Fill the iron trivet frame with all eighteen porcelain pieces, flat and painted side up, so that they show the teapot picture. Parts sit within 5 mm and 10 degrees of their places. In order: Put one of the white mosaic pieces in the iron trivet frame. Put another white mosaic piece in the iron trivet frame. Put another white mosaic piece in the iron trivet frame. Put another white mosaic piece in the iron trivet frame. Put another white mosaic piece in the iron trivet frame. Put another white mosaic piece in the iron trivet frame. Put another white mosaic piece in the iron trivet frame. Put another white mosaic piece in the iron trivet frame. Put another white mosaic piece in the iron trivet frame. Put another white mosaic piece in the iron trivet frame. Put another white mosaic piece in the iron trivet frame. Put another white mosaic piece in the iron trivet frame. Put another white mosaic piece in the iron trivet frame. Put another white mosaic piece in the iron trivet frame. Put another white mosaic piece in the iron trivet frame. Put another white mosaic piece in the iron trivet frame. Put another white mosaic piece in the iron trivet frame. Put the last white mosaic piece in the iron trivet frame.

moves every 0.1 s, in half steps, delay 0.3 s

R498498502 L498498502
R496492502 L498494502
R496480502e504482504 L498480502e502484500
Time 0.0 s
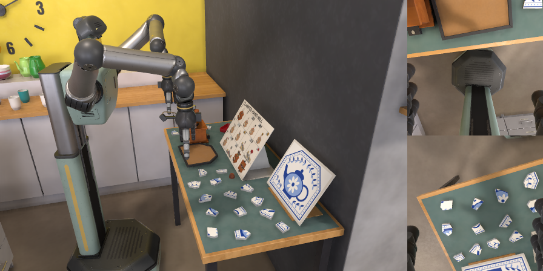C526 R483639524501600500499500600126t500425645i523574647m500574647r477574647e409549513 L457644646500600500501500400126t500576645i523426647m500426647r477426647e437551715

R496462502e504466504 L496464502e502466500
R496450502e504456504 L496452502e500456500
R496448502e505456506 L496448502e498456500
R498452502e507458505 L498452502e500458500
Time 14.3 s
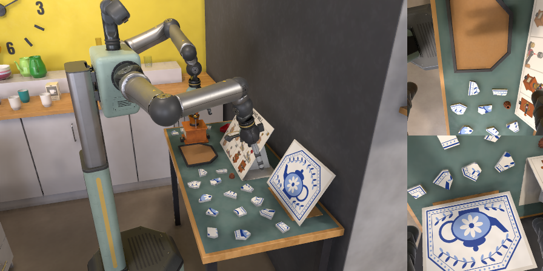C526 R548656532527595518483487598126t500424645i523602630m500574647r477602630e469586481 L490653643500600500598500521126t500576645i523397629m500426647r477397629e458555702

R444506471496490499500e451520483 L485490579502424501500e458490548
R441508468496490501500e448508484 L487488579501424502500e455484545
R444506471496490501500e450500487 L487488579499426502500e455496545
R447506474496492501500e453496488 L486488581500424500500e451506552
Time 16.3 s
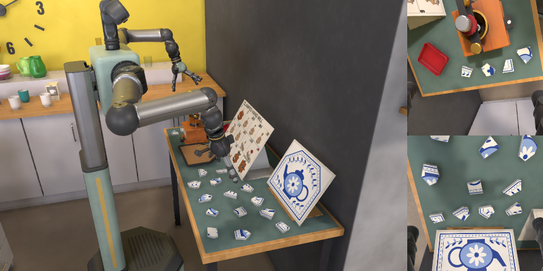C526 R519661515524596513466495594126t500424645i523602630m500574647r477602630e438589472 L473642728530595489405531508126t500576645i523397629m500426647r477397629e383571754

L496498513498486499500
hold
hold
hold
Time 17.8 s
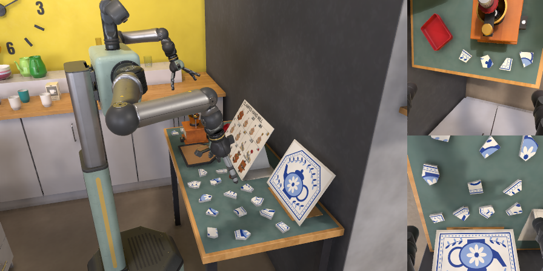C526 R520661515524596514465495594126t500425645i523602630m500573647r477602630e438588472 L471641736535593491408532479126t500576645i523397629m500426647r477397629e374575753

R528536504486458504500t500508500m500490500
R532544503484454506500t500507499m500489499
R532550503483450507500t500506499m500489499
R532550505485448508500t500506500m500489500
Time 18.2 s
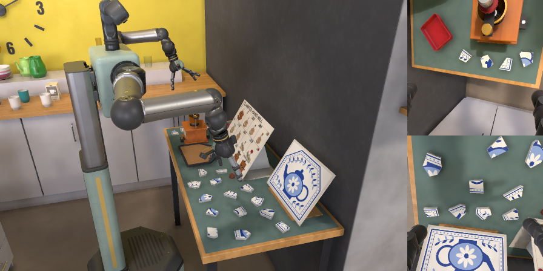C526 R523663515522597512448501586108t500436646i523601630m500561647r477601630e444584473 L471641736535593491408532479126t500576645i523397629m500426647r477397629e374575753

R532546505486448506500t500507500m500489496
R534546504488446507500t500508500m500489491
R534544504489446509500t500509500m500489487
R534542506489446509500t500509497m500495492
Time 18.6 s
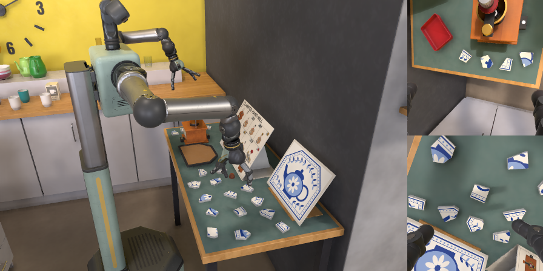C526 R531674516512599507421506560087t500443645i523601630m500548646r477601630e460585477 L471641736535593491408532479126t500576645i523397629m500426647r477397629e374575753

R534542506491446508500t500509494m500496493
R534540504494446507500t500509491m500497496
R534540504496444505500t500509489e551512538
R534538504498444501500t500505493
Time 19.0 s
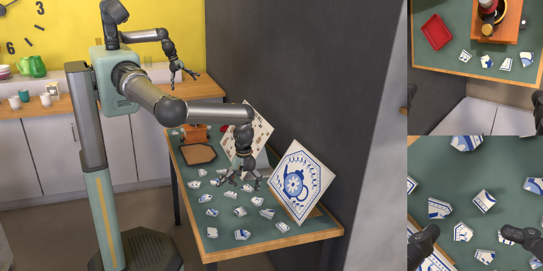C526 R538684517504600502403503523065t500452645i523601630m500534635r477601630e475589484 L471641736535593491408532479126t500576645i523397629m500426647r477397629e374575753

R534534504498446499500t500503495
R532536505499446502500t500502496
R534534506500444500500t500502496
R534534504500444500500t500500502i500501499m500497499r500501499
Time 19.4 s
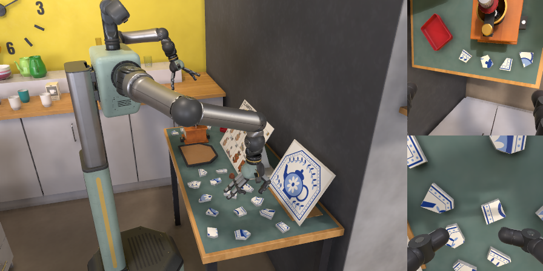C526 R547694518500600499402499481050t500464634i523601630m500531631r477601630e485592492 L471641736535593491408532479126t500576645i523397629m500426647r477397629e374575753

R534532504500444500500t500502503i500499501m500493498r500499501
R532534505502448501500t500501499i500502498m500501500r500502498
R530536505500452500500
R522538503500460500500m500504501
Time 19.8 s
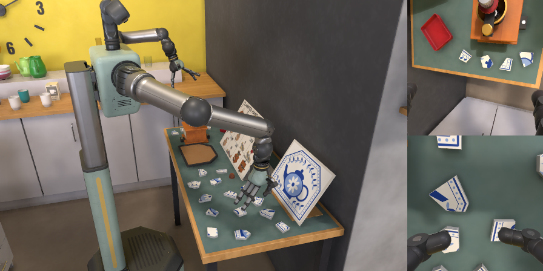C526 R554702519499600498418498443047t500466630i523601631m500531631r477601631e493596500 L471641736535593491408532479126t500576645i523397629m500426647r477397629e374575753

R516534503500472500500
R508526500500484500500
R502516501
R498508499501498498500
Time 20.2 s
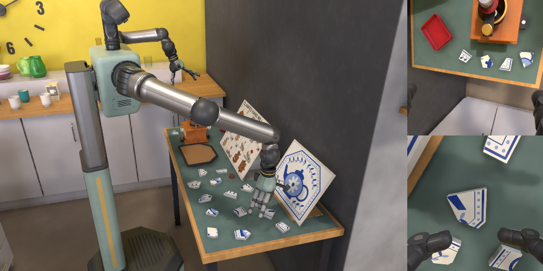C526 R561709520499600498442498419046t500467629i523601631m500530631r477601631e499600509 L471641736535593491408532479126t500576645i523397629m500426647r477397629e374575753

hold
hold
R498508499
R498518499
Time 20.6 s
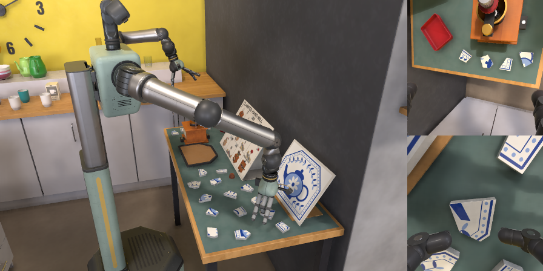C526 R563714520499600498451498413047t500467629i523601631m500531631r477601631e501603512 L471641736535593491408532479126t500576645i523397629m500426647r477397629e374575753

R498522499
R498520499498500499500
R498510499
hold
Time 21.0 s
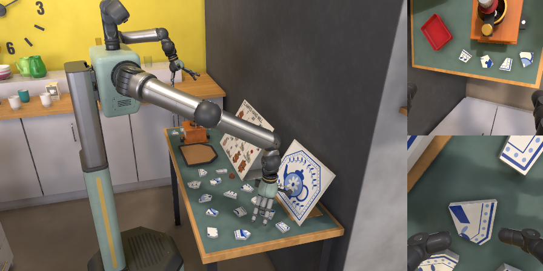C526 R563717520499600499451498413047t500467629i523601631m500531631r477601631e501604513 L471641736535593491408532479126t500576645i523397629m500426647r477397629e374575753

R496498499
hold
Ri500502498m500498500r500502498
R498500499t500504500m500495500
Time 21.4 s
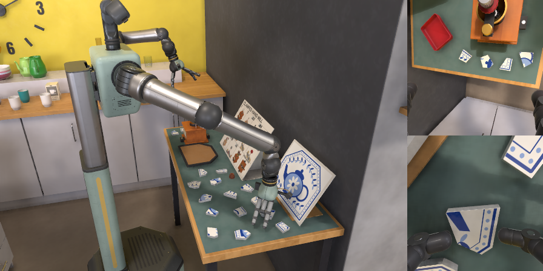C526 R563719520499600498451498413047t500467629i523601631m500531631r477601631e502606515 L471641736535593491408532479126t500576645i523397629m500426647r477397629e374575753

R496502499t500507500m500491500
Rt500508500m500495500
R498500499t500503500m500498500
Rt500506497i500501499m500490495r500501499
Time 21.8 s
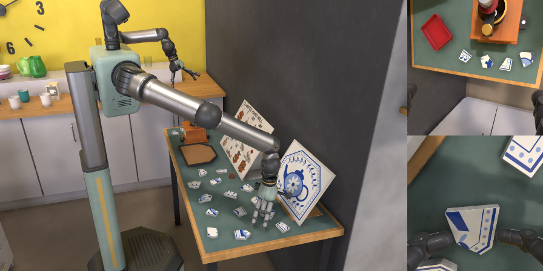C526 R563720520499600498451498413042t500468629i523600631m500528631r477600631e502606515 L471641736535593491408532479126t500576645i523397629m500426647r477397629e374575753

Rt500512495i500498501m500479490r500498501 L498498499
Rt500517492i500495504m500472485r500495504
Ri500494505m500473485r500494505
R498498499t500518492i500495503m500472485r500495503
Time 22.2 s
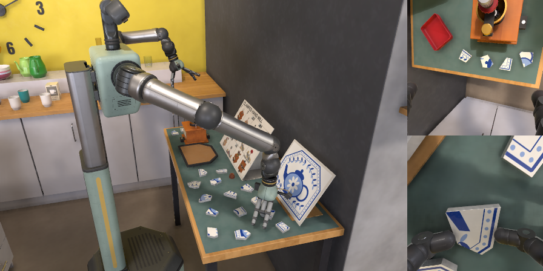C526 R563720520499600498451498413039t500470629i523599632m500527631r477600632e502606515 L471641736535593491408532479126t500576645i523397629m500426647r477397629e374575753

R498494499i500497502r500497502
R498488499t500518491i500498502r500498502
R498482499i500494503m500473485r500494503
Ri500496502r500496502
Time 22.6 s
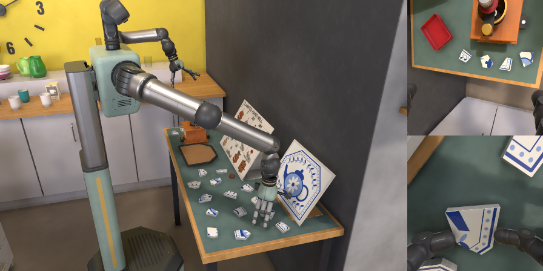C526 R563720520499600498451498413039t500470630i523591639m500527631r477591639e502606515 L471641736535593491408532479126t500576645i523397629m500426647r477397629e374575753

R498492501i500499500r500499500
R498496501
hold
Ri500506496r500506496
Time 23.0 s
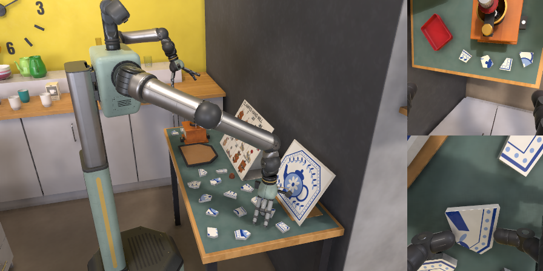C526 R563718519499600498451498413039t500470630i523583643m500526631r477583643e501604513 L471640736535593491408532479126t500576645i523397629m500426647r477397629e374575753

hold
Ri500506496r500506496
Ri500506496r500506496
Ri500506496r500506496
Ri500506496r500506496
Ri500506496r500506496
Ri500506496r500506496
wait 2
R494486505500502500500
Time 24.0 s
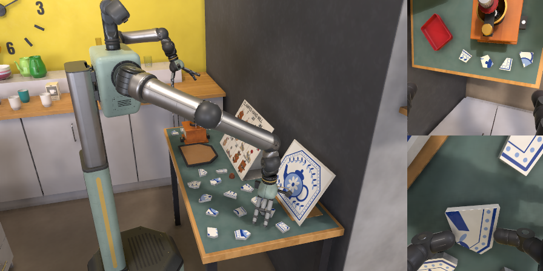C526 R563717520499600498451498413039t500470630i523587641m500526631r477587641e501604513 L471640736535593491408532479126t500576645i523397629m500426647r477397629e374575753

R492474514500508500500
R481464536501520498500
R468460559501532498500
R456462585501544498500e493480483
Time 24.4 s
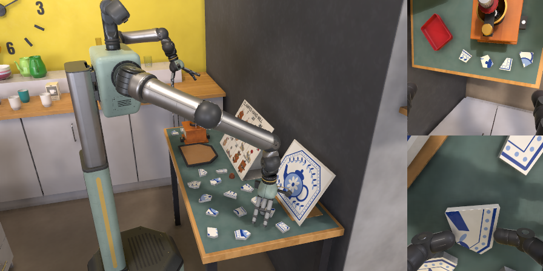C526 R562717520499600498450498413039t500470630i523591639m500526631r477591639e501604513 L471641736535593491408532479126t500576645i523397629m500426647r477397629e374575753

R447466601501552498500
R441470612500556500500
R441474614500556500500
R442480610502554499500
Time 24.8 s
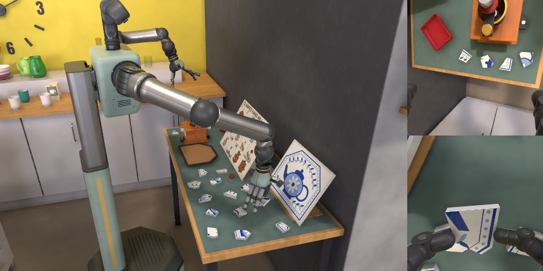C526 R556709532500600498432499427039t500470630i523591639m500526631r477591638e498600507 L471640736535593491408532479126t500576645i523397629m500426647r477397629e374575753

R440482609502552499500
R441484607500552500500
R439486611500552500500
R439488611502552501500e535500563
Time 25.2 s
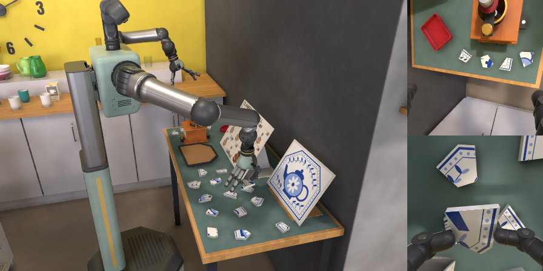C526 R544704557501600499408500461039t500470630i523591639m500526631r477591638e499600509 L471641736535593491408532479126t500576645i523397629m500426647r477397629e374575753

R439488613502554499500e540486575
R442488608501552498500e540484583
R441492607502552501500e538486597
R444490610502552501500e533484604
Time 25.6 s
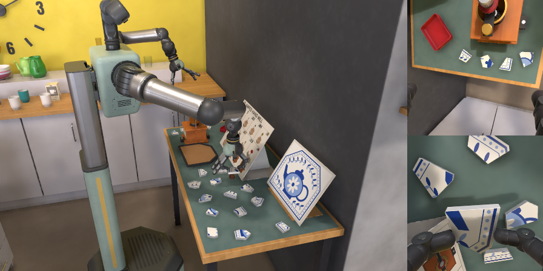C526 R531701581501600500400501499038t500470630i523591639m500526631r477591638e505602519 L471640736535593491408532479126t500576645i523397629m500426647r477397629e374575753

R446490615502554501500e528482615
R451490613500556500500e519488618
R457490615500556500500e508500619
R459492615502556499500e499496621
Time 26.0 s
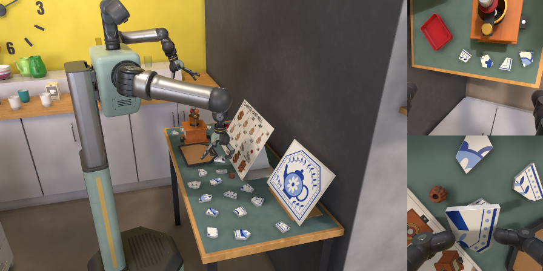C526 R519699606501600500407501537038t500470630i523591639m500526631r477591638e513599539 L471641736535593491408532479126t500576645i523397629m500426647r477397629e374575753

R461492616502556499500e490500616
R467494603502550499500e484494608
R473500584502540501500e482492588
R483504557502528499500e484500560
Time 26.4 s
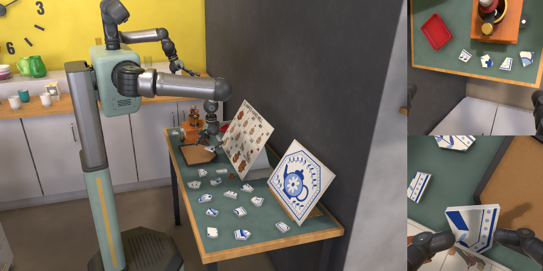C526 R509698632501600500430501572038t500470630i523591639m500526631r477591638e515597565 L471641737535593491408532479126t500576645i523397629m500426647r477397629e374575753

R489506530502516499500
R495504509
R498500499502502501500
hold
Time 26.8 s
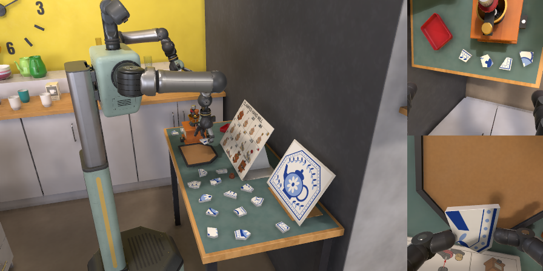C526 R503698651502600500455500589038t500470630i523591639m500526631r477591638e512596584 L471641737535593491408532479126t500576645i523397629m500426647r477397629e374575753

hold
hold
hold
R501498496
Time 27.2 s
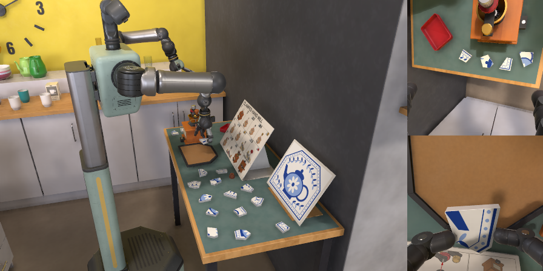C526 R503699652501600501458500591038t500470630i523591639m500526631r477591638e511597586 L471641736535593491408532479126t500576645i523397629m500426647r477397629e374575753

hold
hold
hold
R499504498
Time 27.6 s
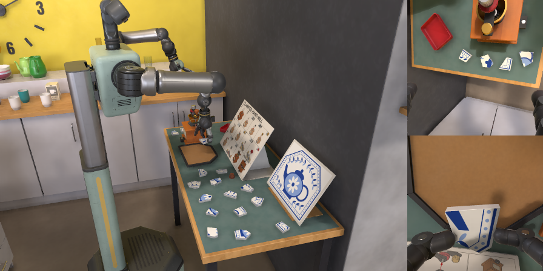C526 R503699653502600501458499591038t500470630i523591639m500526631r477591638e511597585 L471641737535593491408532479126t500576645i523397629m500426647r477397629e374575753

R499514498501500498500
R499528496
R497540497502500499500
R497546497
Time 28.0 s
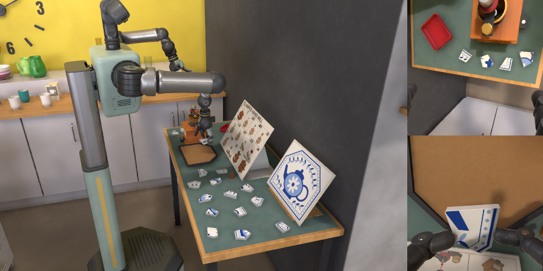C526 R503700652502600501458500591038t500470630i523591639m500526631r477591638e511598585 L471641737535593491408532479126t500576645i523397629m500426647r477397629e374575753

R499544498504498499500
R499530498
R499520496
R499512498
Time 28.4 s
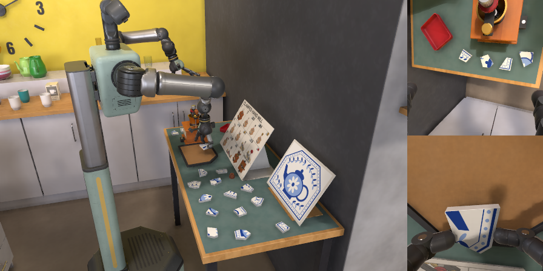C526 R503709652502600502458499591038t500470630i523591639m500526631r477591638e510603586 L471641737535593491408532479126t500576645i523397629m500426647r477397629e374575753

R499512498
hold
hold
R499498498
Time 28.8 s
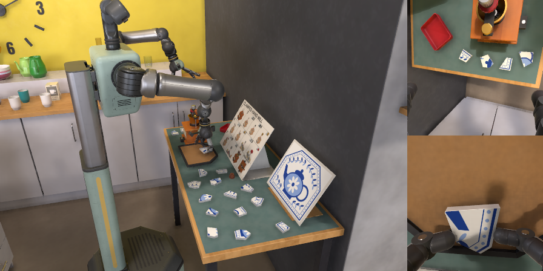C526 R503713652503600503457498590038t500470630i523591639m500526631r477591638e509606586 L471641737535593491408532479126t500576645i523397629m500426647r477397629e374575753

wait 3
R499500498
R499504498
R499508498
R499510498
R499508498
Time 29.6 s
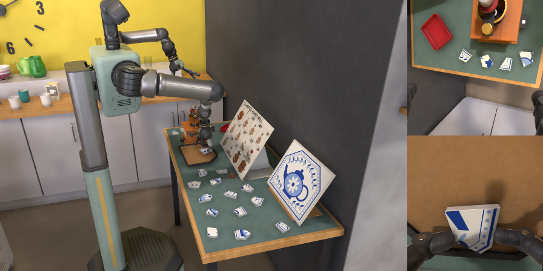C526 R503714652503600504457498590038t500470630i523591639m500526631r477591638e509607586 L471641737535593491408532479126t500576645i523397629m500426647r477397629e374575753

R501504498
hold
hold
hold
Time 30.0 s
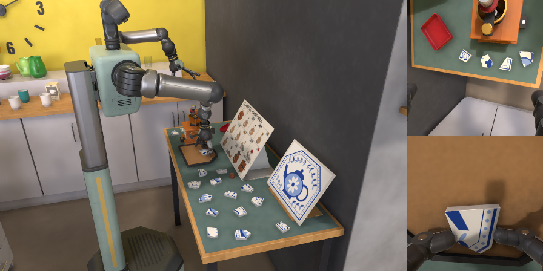C526 R503716652503600504457498590038t500470630i523591639m500526631r477591638e509608586 L471641737535593491408532479126t500576645i523397629m500426647r477397629e374575753

R499498498t500510496i500503498m500485494r500503498
Rt500499500i500501500m500499500r500501500
Rm500501500
Rt500499500i500499501r500499501
Rt500498500i500499501m500502500r500499501
Rt500497500i500503498m500503500r500503498
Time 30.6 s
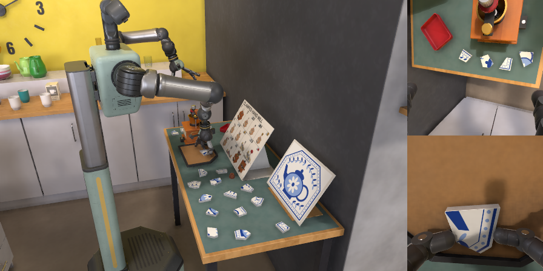C526 R503717652503600504457498590039t500470630i523592638m500526631r477592638e509609586 L471641737535593491408532479126t500576645i523397629m500426647r477397629e374575753

Rt500498499i500507495m500503500r500506495
Rt500499499i500508493
Ri500508494
Ri500507494r500505496
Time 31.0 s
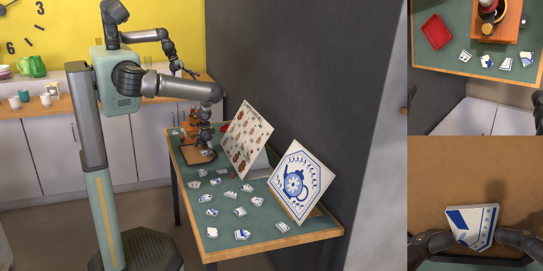C526 R503717652503600504457498590042t500469630i523592638m500528631r477592638e509609586 L471641737535593491408532479126t500576645i523397629m500426647r477397629e374575753

Ri500504497r500504497
Ri500503497r500504497
Rr500504497
R499490498i500502498r500504496
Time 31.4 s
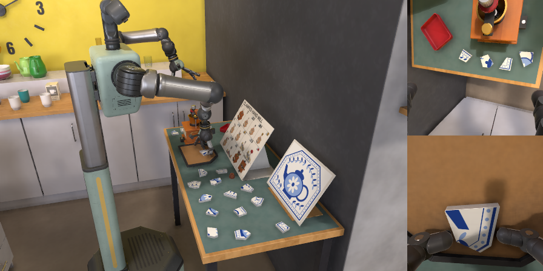C526 R503717652503600504457498590045t500468629i523600632m500530631r477595636e509609586 L471641737535593491408532479126t500576645i523397629m500426647r477397629e374575753

R499478498i500504496r500504496
R500470494502488501500i500503497
R501474490503466503500i500504496e511468491
R502484488507444506500e512472483
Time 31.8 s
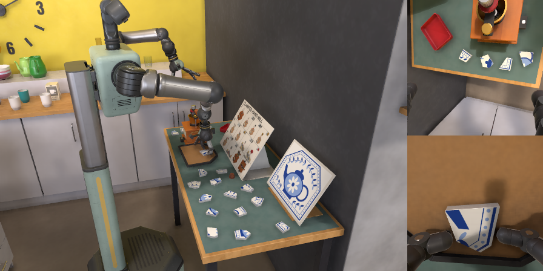C526 R503716652503600504457498590045t500468629i523600632m500530631r477599633e509608586 L471641737535593491408532479126t500576645i523397629m500426647r477397629e374575753

R503492484508430509500e511478476
R503498482512422508500e511480476
R503502482515420507500
R505500483515420505500
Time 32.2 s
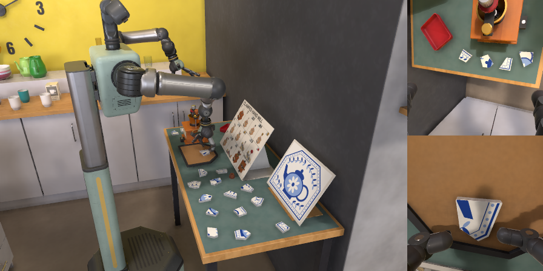C526 R503711651500600506438495578045t500468629i523600632m500530631r477598633e511603583 L471641737535593491408532479126t500576645i523397629m500426647r477397629e374575753

R503500482517422505500
R503500484520422504500
R503502482523420501500e505482483
R503502484523426499500e504482487
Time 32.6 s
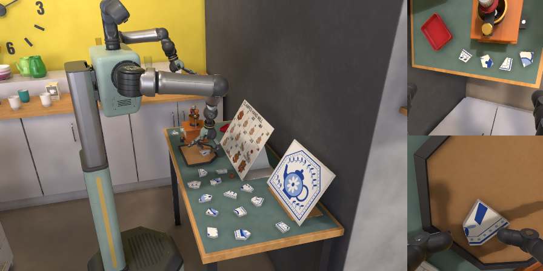C526 R504711648489599512405486529045t500468629i523600632m500530631r477598633e513598577 L471641736535593491408532479126t500576645i523397629m500426647r477397629e374575753

R505500485521434498500e503490489
R502500488517450499500e502508486
R501500490513468500500e501510484
R500500494506482500500e499506496
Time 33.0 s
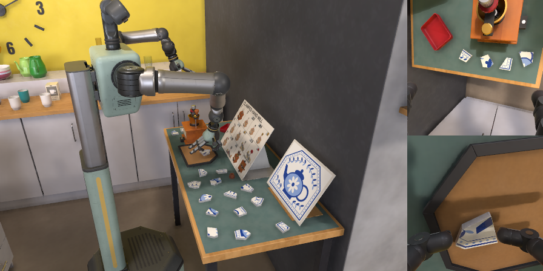C526 R505712645481596518404485476045t500468629i523600632m500530631r477598633e515595573 L471641737535593491408532479126t500576645i523397629m500426647r477397629e374575753

hold
hold
hold
R499504498502500501500t500505500i500503498m500496500r500505496
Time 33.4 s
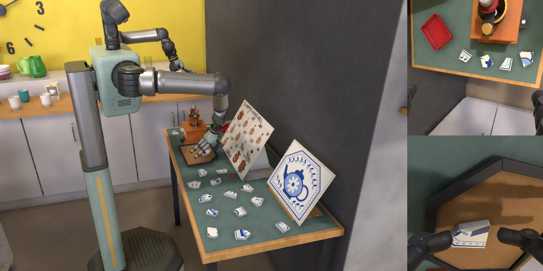C526 R505712643475594521417490444045t500468629i523600632m500530631r477598633e515595570 L471641736535593491408532479126t500576645i523397629m500426647r477397629e374575753

R498508499t500509500m500493500
R501512498t500512500m500490500
R500510500t500511500m500489500
R498512499t500509500m500495500
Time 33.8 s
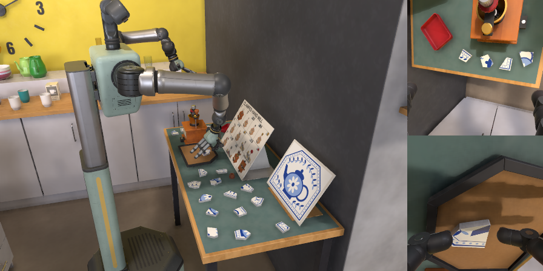C526 R505712644474594522418491444044t500468629i523601631m500529631r477598633e515596570 L471641737535593491408532479126t500576645i523397629m500426647r477397629e374575753

R499512498m500494500
R499510498t500497498i500499500m500496498r500501499
R499508498t500502496i500496504m500487494r500498501
R496504501t500499500i500501500m500499500r500501499
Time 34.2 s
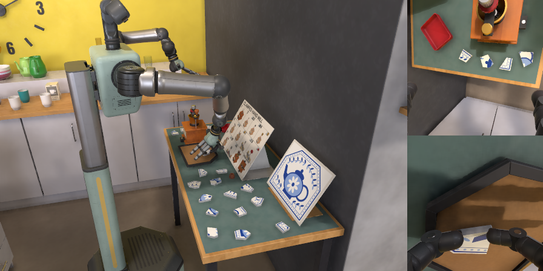C526 R505715644474594522418491444021t500480630i523602629m500519631r477601630e515598571 L471641737535593491408532479126t500576645i523397629m500426647r477397629e374575753

R495502503t500500501m500500501
R493500508t500506498i500498501m500495498r500502498
R490498514t500502500i500501499m500503501r500504496
R485498521
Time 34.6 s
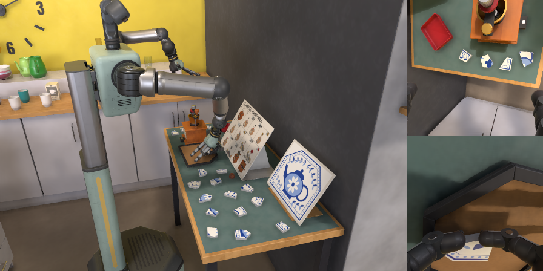C526 R505717644474594522418491444011t500481628i523601631m500510628r477598633e514599572 L471641737535593491408532479126t500576645i523397629m500426647r477397629e374575753

R481498528r500503498
R478498533m500502501
R477498535r500504497
R476500537r500502498
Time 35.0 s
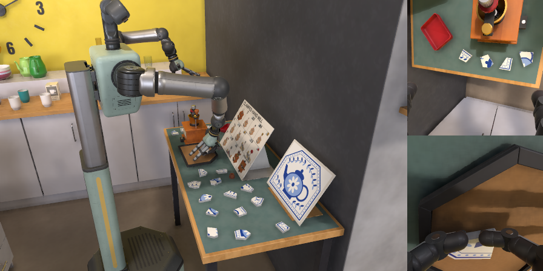C526 R503717647474594522418491444011t500484628i523602630m500513629r477599632e514600574 L471641737535593491408532479126t500576645i523397629m500426647r477397629e374575753

R476498537
R478498531r500501499
R479498527
R485498523
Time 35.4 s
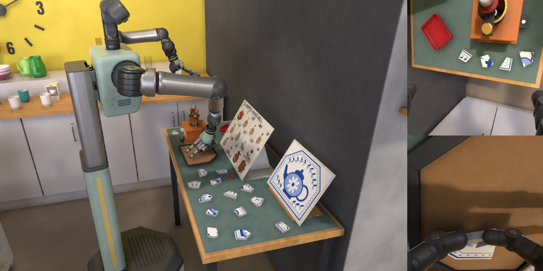C526 R499717654474594522418491444014t500483628i523603629m500515630r477602629e512602581 L471641737535593491408532479126t500576645i523397629m500426647r477397629e374575753

R488498517
R490498512
R492498506
hold
